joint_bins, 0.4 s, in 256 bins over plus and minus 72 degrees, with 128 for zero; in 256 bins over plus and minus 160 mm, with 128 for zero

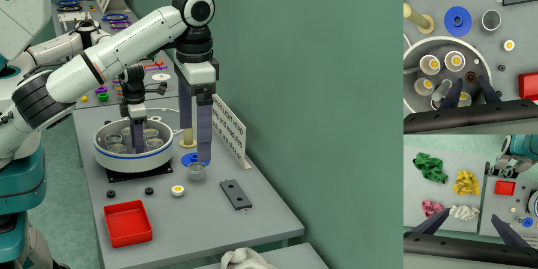R joints 145 44 -126 57 -61 115 -172, 462 -423 404, 0 0 -100, 0 100 0, 128. L joints 101 34 -101 109 -83 82 76, 416 115 92, 0 0 -100, 4 -100 0, 50. Torso joints 364. Camera 246 -1251 866, 24 85 -47, 96 -27 0

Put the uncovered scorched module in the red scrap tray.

128 128 128 128 128 128 128 255 126 128 127 128 126 127 128 100 128
